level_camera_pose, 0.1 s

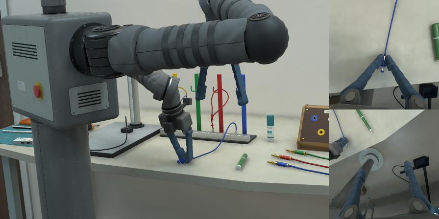R 132 302 1426, 0 100 0, 74 0 -67, 124. L 35 543 1680, 19 96 21, 74 0 -67, 7. Camera 559, -1 22 98, 100 6 0
R533575606500600500574500433124 L509636670519596521574500433007

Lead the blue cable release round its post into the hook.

L510625671521595523574500433005
